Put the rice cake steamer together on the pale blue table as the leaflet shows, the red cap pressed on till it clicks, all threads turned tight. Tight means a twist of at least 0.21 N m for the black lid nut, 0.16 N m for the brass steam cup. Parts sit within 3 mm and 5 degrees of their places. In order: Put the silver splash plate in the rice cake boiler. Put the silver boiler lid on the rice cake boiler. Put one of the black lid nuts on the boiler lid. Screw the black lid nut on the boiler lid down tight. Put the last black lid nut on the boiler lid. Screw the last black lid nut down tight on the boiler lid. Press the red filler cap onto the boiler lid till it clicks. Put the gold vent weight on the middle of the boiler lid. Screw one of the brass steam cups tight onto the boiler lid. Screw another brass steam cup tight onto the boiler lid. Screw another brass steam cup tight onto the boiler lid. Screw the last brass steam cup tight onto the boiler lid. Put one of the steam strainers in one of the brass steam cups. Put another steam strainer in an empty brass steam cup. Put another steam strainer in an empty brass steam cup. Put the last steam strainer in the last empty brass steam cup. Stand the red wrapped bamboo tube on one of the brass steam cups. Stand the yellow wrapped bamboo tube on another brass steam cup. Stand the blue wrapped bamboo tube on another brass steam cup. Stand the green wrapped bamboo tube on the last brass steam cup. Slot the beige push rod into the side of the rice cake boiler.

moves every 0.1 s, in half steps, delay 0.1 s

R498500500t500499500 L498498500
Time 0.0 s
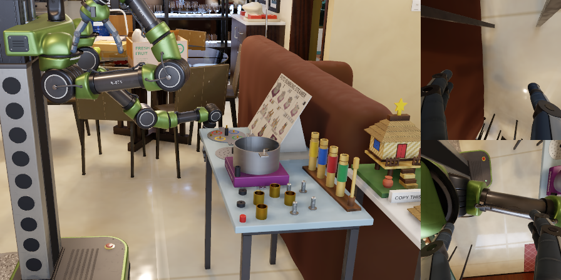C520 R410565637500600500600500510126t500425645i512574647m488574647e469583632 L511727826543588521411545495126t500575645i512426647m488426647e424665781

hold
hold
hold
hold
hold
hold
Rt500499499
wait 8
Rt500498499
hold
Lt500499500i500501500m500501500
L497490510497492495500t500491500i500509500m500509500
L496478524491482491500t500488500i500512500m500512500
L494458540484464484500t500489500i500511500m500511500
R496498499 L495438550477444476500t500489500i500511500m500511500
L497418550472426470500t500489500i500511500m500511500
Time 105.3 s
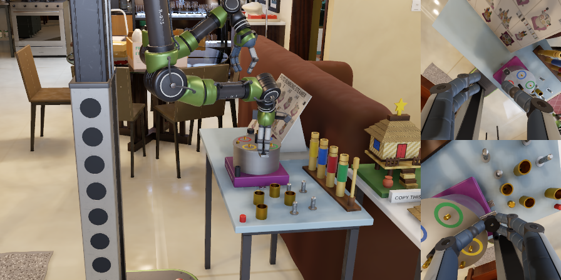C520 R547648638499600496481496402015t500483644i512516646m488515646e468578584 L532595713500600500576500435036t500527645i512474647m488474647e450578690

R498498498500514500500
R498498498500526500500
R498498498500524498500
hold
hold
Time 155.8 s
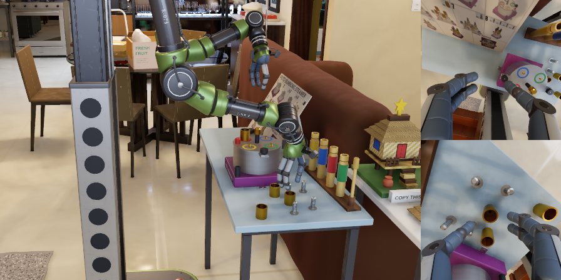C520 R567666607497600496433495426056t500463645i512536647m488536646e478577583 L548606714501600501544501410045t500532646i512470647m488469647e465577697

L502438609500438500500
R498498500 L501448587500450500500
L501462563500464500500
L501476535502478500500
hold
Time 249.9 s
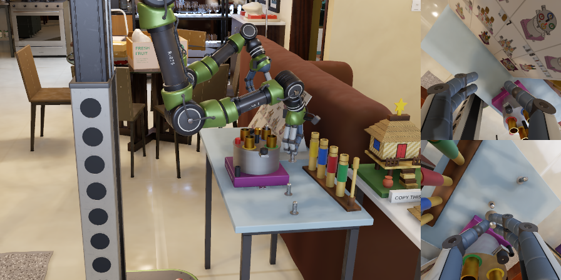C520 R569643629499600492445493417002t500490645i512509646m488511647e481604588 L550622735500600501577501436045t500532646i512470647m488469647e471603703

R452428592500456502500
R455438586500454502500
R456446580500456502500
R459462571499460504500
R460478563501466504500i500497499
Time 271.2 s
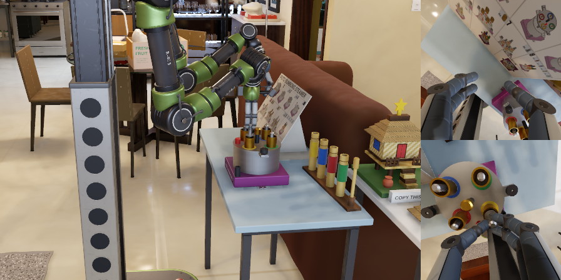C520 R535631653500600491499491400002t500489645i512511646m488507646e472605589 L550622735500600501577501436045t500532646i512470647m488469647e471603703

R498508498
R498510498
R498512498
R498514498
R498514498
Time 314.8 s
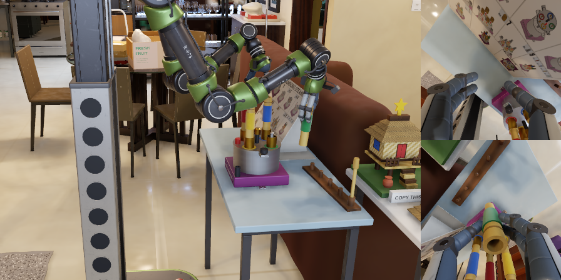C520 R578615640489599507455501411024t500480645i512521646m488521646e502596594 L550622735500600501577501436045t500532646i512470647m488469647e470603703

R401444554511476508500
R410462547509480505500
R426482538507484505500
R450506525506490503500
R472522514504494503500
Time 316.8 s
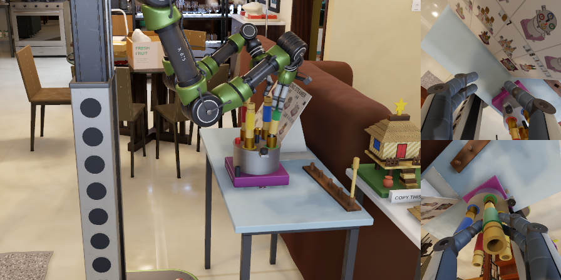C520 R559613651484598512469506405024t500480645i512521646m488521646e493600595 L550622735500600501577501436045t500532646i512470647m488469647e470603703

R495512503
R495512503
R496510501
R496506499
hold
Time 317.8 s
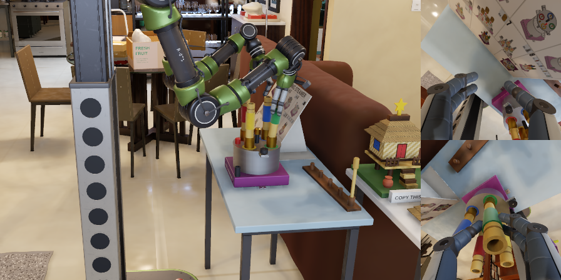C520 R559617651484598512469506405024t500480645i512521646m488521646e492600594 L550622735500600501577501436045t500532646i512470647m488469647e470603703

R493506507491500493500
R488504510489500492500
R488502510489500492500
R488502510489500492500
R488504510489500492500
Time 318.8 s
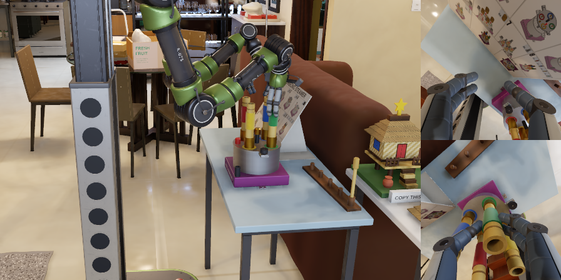C520 R556620655494600497469495405024t500480645i512521646m488521646e489601597 L550622735500600501577501436045t500532646i512470647m488469647e470603703

R496512501
R498514500
R498510498
hold
hold
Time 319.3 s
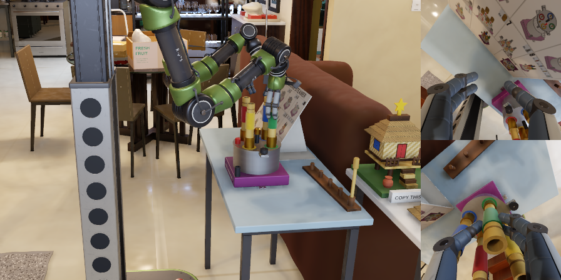C520 R555622655495600495468494405023t500480645i512521646m488521646e487601598 L550622735500600501577501436045t500532646i512470647m488469647e470603703

Rt500514495m500488496
Rt500506498i500494498m500494498
Rt500499500i500501500m500501500
R498496498t500498500i500502500m500502500
R498482498t500498500i500503500m500503500
R498462498t500497500i500504500m500503500
R500444500500496500500t500491500i500508500m500508500
R504438499500494500500
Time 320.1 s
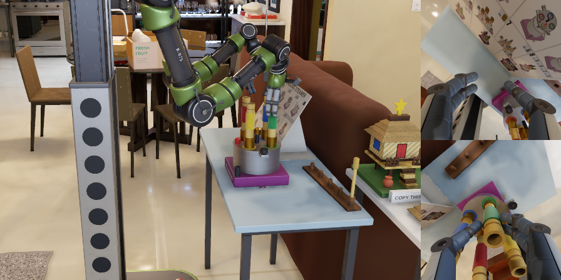C520 R555617655495600495469494405035t500474645i512526646m488526647e489601599 L550622735500600501577501436045t500532646i512470647m488469647e471603703

R522460499498484502500
R543494496495472503500
R566534490487452504500
R582560482479434503500
R591574471472420500500
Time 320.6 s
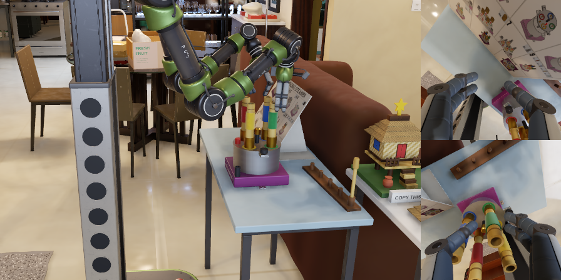C520 R563616655495599490488489401045t500468645i512531646m488531647e496597602 L549622735500600501577501436045t500532646i512470647m488469647e470603703

R590578463468410495500
R587574456469404491500
R580568449472400486500
R577560445477398480500
R572554440483398479500
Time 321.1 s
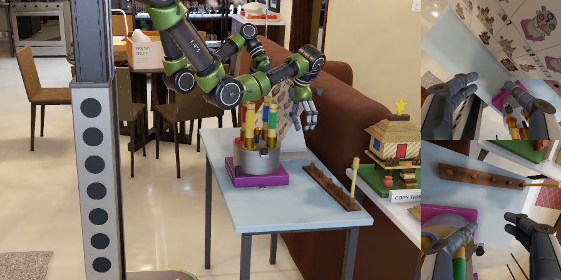C520 R583632646514594470548467419046t500468645i512531646m488531647e508590607 L550622735500600501577501436045t500532646i512470647m488469647e470603703

R570546436491398480500
R569538429498396486500
R568530425501396490500
R564522423505394493500
R560510422507394497500
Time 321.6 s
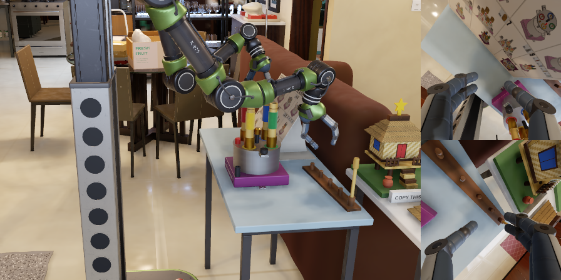C520 R598641632542590487586456473046t500468645i512531646m488531647e510590602 L550622735500600501577501436045t500532646i512470647m488469647e470603703

R556500419506394499500
R552490421504394503500
R548482422501394504500
R544472424497394508500
R539466427490396511500
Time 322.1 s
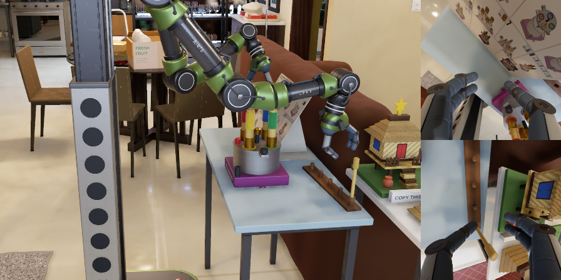C520 R610640616537590523582457538046t500468645i512531646m488531647e518587593 L550622735500600501577501436045t500532646i512470647m488469647e470603703

R533460430484398514500
R528456435478398513500
R521452440472400512500
R514454445466406509500
R507468454465416505500
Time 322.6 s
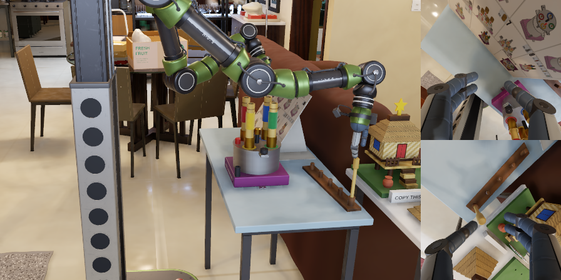C520 R616631601506596526530474592046t500468645i512531646m488531647e532574591 L550622735500600501577501436045t500532646i512470647m488469647e470603703

R501486464465430501500
R499504478472444498500
R498514490478458497500
R497514495486474498500
hold
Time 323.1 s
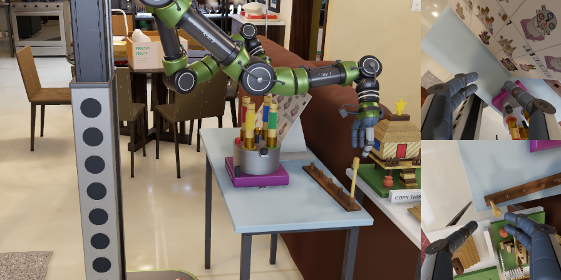C520 R617631596499600508492492599046t500468645i512531646m488531647e531575593 L550622735500600501577501436045t500532646i512470647m488469647e470603703

hold
hold
R498498500500500498500
hold
hold
hold
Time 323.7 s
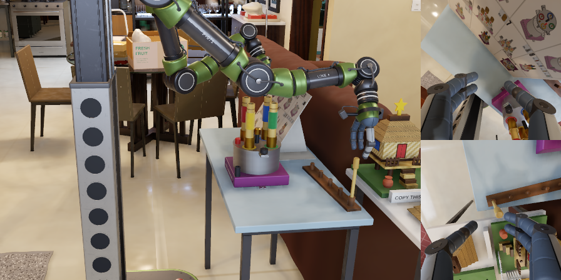C520 R617632596499600507490493599046t500468645i512531646m488531647e530576594 L550622735500600501577501436045t500532646i512470647m488469647e470603703

R498496500504500501500t500501500m500499500
R498494502508500501500t500507499i500495500m500495499
R497492510t500501500i500499500m500499500
R495492519t500507499i500494499m500494499
R494498525498500500500t500500501i500499501m500499501
R492504525494500499500t500504500i500497500m500497500
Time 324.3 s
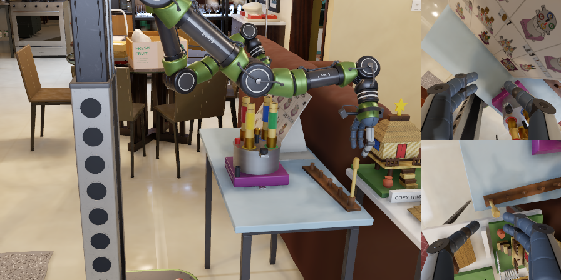C520 R617631598499599510490490599039t500472645i512528646m488528646e530576594 L550622735500600501577501436045t500532646i512470647m488469647e470603703

R494506515494500499500t500498501i500501501m500501501
Rm500501500
Ri500501500
hold
Rt500499500
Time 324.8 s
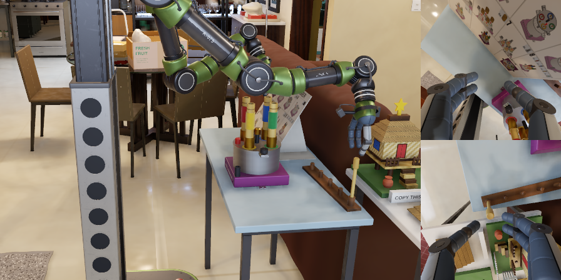C520 R616632601499600507490493599038t500472646i512527647m488527647e530575596 L550622735500600501577501436045t500532646i512470647m488469647e470603703

hold
R496506499t500505500i500495500m500495500
R496520499
R496540497t500505500i500495500m500495500
R496558497t500505500i500495500m500495500
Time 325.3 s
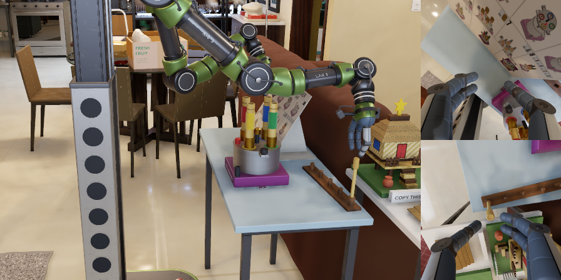C520 R616635601499600507490493599029t500476646i512523647m488523647e530576596 L550622735500600501577501436045t500532646i512470647m488469647e470603703

R496562497t500505500i500495500m500495500
R496554497t500505500i500495500m500495500
R498538500t500505500i500495500m500495500
Rt500505500i500495500m500495500
Rt500505500i500495500m500495500
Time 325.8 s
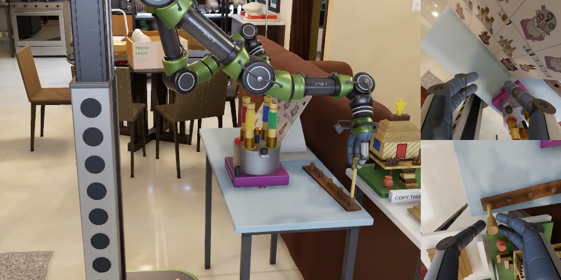C520 R616645601499600507490493599015t500484646i512516647m488516647e531574596 L550622735500600501577501436045t500532646i512470647m488469647e470603703

Rt500505500i500495500m500495500
Rt500506500i500495500m500495500
Rt500502499i500499499m500499499
Rt500505497i500497498m500496498
Rt500507496i500495497m500494497
Ri500495498
Rt500506498
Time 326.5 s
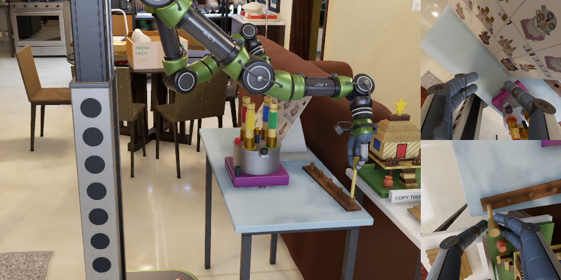C520 R616645601499600507490493599008t500487645i512512646m488514647e531574596 L550622735500600501577501436045t500532646i512470647m488469647e470603703

R496498497
hold
R496496497
R498480498
R498462500
R498444500498502498500
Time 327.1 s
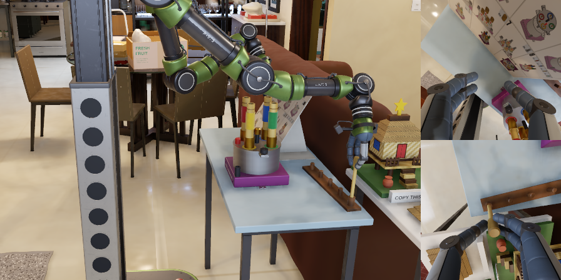C520 R616644601499600507490493599008t500487645i512512646m488513646e531575596 L550622735500600501577501436045t500532646i512470647m488469647e470603703

R496438499499508496500
R493454495494526483500
R486478488488548470500
R474496470481570453500
R461502448475586438500
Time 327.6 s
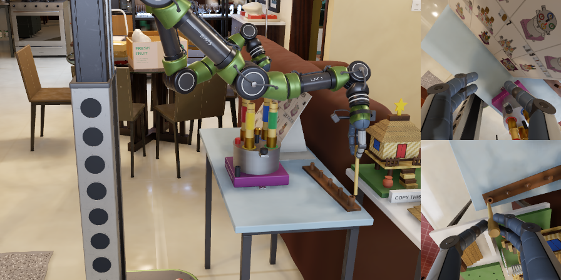C520 R615635599515599499512499599008t500488645i512512646m488513646e524581596 L550622735500600501577501436045t500532646i512470647m488469647e470603703

R438500416471594425500
R417498391472596419500
R397498378478592418500
R383498377486586419500
R371504390502580421500
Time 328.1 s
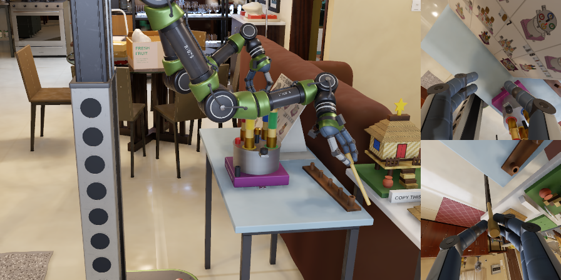C520 R601635581550579464566493575008t500488645i512512646m488513646e505595592 L549622735500600501577501436045t500532646i512470647m488469647e470603703

R368512412520578422500
R372518447542576423500
R383524483559578428500
R395526525576580436500
R402528558591584447500
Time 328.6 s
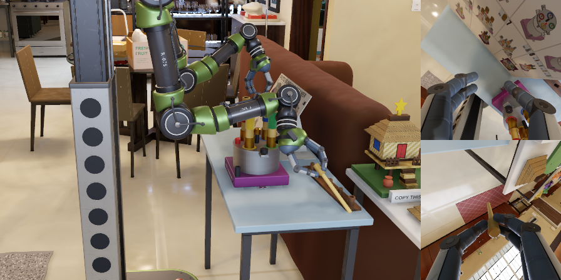C520 R576638568561558446577441523008t500488645i512512646m488513646e474605583 L549622735500600501577501436045t500532646i512470647m488469647e470603703

R408524591599586462500
R408518614604584477500
R408506630602578495500
R407496636598570510500
R407482638590560523500
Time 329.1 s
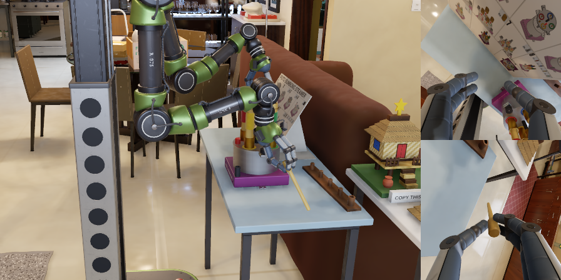C520 R555642592544583464547445431008t500488645i512512646m488513646e457606579 L550622735500600501577501436045t500532646i512470647m488469647e471603703

R407472636582552532500
R406460632575542541500
R407450624568534544500
R412446604558526545500
R423448586546518541500
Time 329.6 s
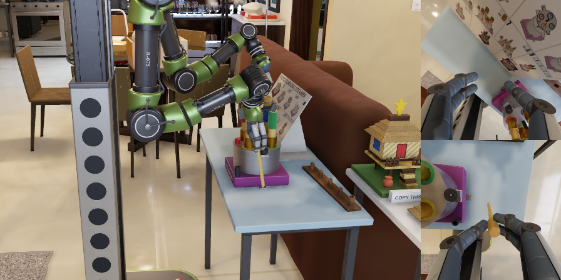C520 R535635620513599504527500404008t500488645i512512646m488513646e453606578 L550622735500600501577501436045t500532646i512470647m488469647e471603703

R440458562533512533500
R457468542525506524500
R476480523
R488490510
hold
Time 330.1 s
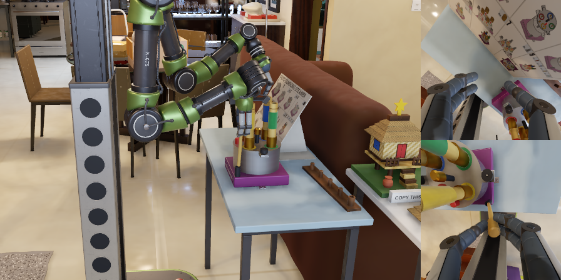C520 R526629629498598520520520404008t500488645i512512646m488513646e453606578 L550622735500600501577501436045t500532646i512470647m488469647e471603703

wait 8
R498500500
hold
hold
R498502500
R498504500
R496508501
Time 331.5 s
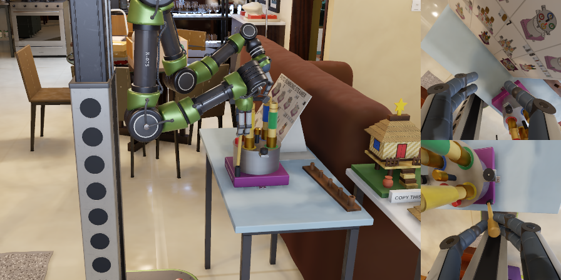C520 R526629629498598520520520404008t500488645i512512646m488513646e453606578 L550622735500600501577501436045t500532646i512470647m488469647e471603703

R495510503502500500500
R497510504i500497499m500494498
R498506502
R498502498
R499500494
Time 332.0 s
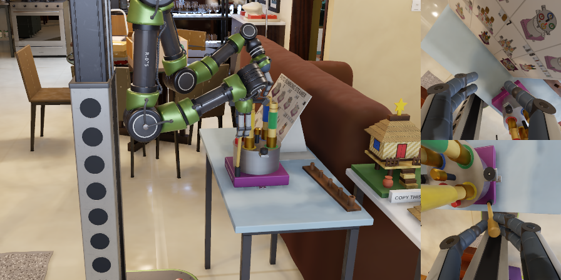C520 R526630630497598521520521404008t500488645i512512646m488513646e452606578 L550622735500600501577501436045t500532646i512470647m488469647e471603703

R499502494498500500500
R498504500494500499500
R497504508492500499500
R496502512490500499500
R496500514490500499500
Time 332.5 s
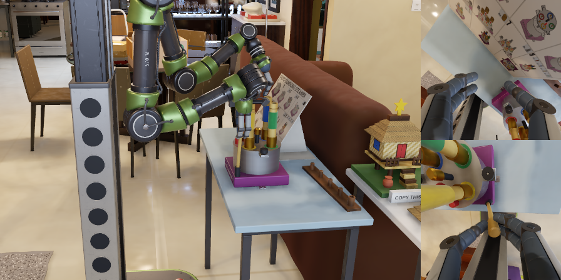C520 R526631630498598518520518404008t500488645i512512646m488513646e453606577 L550622735500600501577501436045t500532646i512470647m488469647e471603703

R496500516488500498500
R498500516488500498500
R498500516488500498500
R498500514490500501500
R496500514490500499500
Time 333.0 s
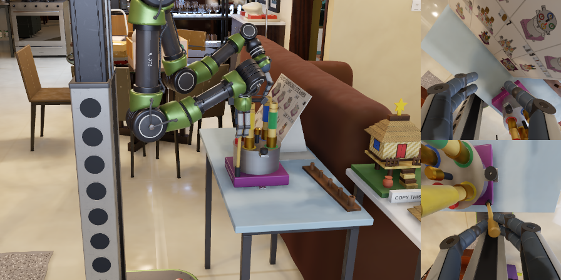C520 R526632633498600509520510403008t500488645i512512646m488513646e456606578 L550622735500600501577501436045t500532646i512470647m488469647e471603703

R496500514490500499500
R496502516490500499500
R498502514488502498500
R498502514490500499500
R498502514490500499500
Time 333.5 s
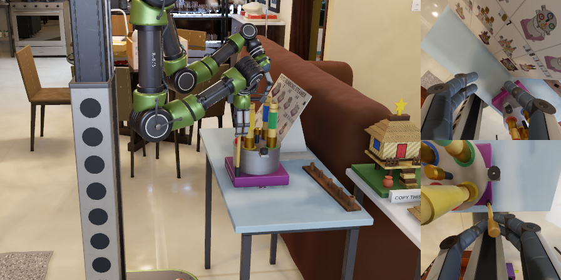C520 R525632636499600503520503402008t500488645i512512646m488513646e458606578 L550622735500600501577501436045t500532646i512470647m488469647e471603703

R496502514490500501500
R496504514490500501500
R496504514490500499500
R496506512492500499500
R497508506
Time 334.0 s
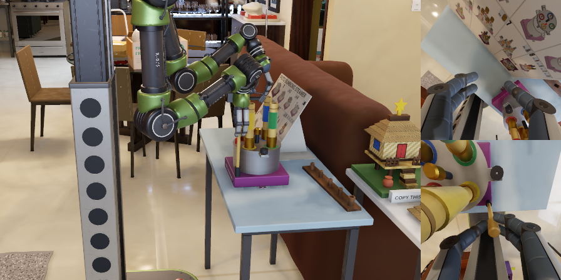C520 R525633639499600494520494402008t500488645i512512646m488513646e462606580 L550622735500600501577501436045t500532646i512470647m488469647e471603703

R498512502
R498514498
R498514498
R498514498
R498514498
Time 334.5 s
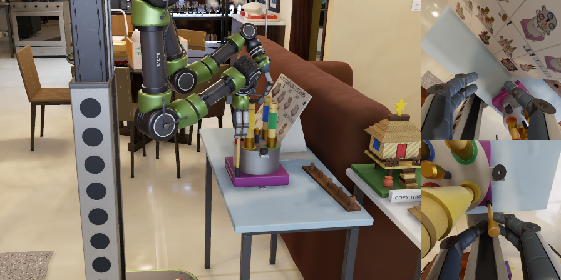C520 R525636640499600493520493402008t500488645i512512646m488513646e461606580 L550622735500600501577501436045t500532646i512470647m488469647e471603703

R498514500
R498512500
R498508500
R498504498
hold
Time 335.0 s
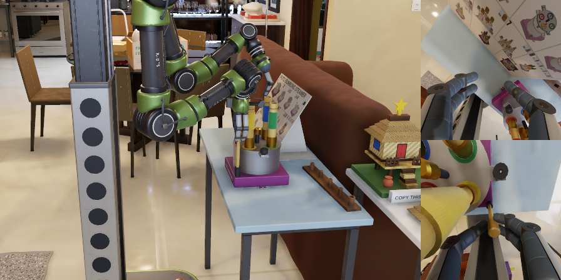C520 R525638640500600493520493402008t500488645i512512646m488513646e461606580 L550622735500600501577501436045t500532646i512470647m488469647e471603703

hold
R498498498
hold
hold
hold
R498500500
hold
R498500498
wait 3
Rt500504499i500498500m500495498
Rt500501500i500499500m500498500
Rt500499500i500501500m500501500
R498498500t500498500i500502500m500502500
R498484500t500497500i500504500m500503500
R498464498t500496500i500505500m500504500
